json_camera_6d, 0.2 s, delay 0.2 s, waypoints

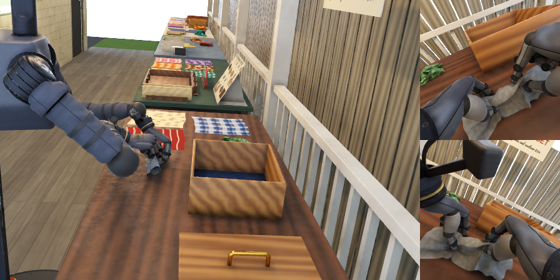R -202 62 1633, 39 74 56, 91 -40 -10, 0, tips 16 35 124, 24 48 125, 7 47 126, -10 43 56, -22 41 51. L -199 84 1721, -6 100 -1, -100 -6 4, 5, tips 18 -34 125, 23 -56 125, 6 -51 125, -10 -41 59, -21 -40 54. Base. Camera 686, 8 -94 -33
{"right": {"position": [-0.202, 0.062, 1.633], "rotation": [-0.144, -0.546, 0.825, 0.912, -0.398, -0.104], "gripper": 0.000, "thumb": [0.016, 0.035, 0.124], "index": [0.024, 0.048, 0.125], "middle": [0.007, 0.047, 0.126], "ring": [-0.010, 0.043, 0.056], "little": [-0.022, 0.041, 0.051]}, "left": {"position": [-0.199, 0.084, 1.721], "rotation": [-0.037, -0.009, -0.999, -0.998, -0.056, 0.037], "gripper": 0.005, "thumb": [0.018, -0.034, 0.125], "index": [0.023, -0.056, 0.125], "middle": [0.006, -0.051, 0.125], "ring": [-0.010, -0.041, 0.059], "little": [-0.021, -0.040, 0.054]}, "base": [0.000, 0.000, 0.000]}

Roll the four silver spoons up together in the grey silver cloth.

{"right": {"position": [-0.202, 0.064, 1.633], "rotation": [-0.144, -0.546, 0.825, 0.911, -0.398, -0.104], "gripper": 0.000, "thumb": [0.017, 0.051, 0.119], "index": [0.021, 0.042, 0.122], "middle": [0.006, 0.040, 0.122], "ring": [-0.010, 0.043, 0.056], "little": [-0.022, 0.041, 0.051]}, "left": {"position": [-0.198, 0.080, 1.721], "rotation": [-0.036, -0.014, -0.999, -0.998, -0.054, 0.037], "gripper": 0.000, "thumb": [0.016, -0.042, 0.121], "index": [0.023, -0.053, 0.124], "middle": [0.006, -0.048, 0.123], "ring": [-0.010, -0.042, 0.057], "little": [-0.021, -0.041, 0.052]}, "base": [0.000, 0.000, 0.000]}
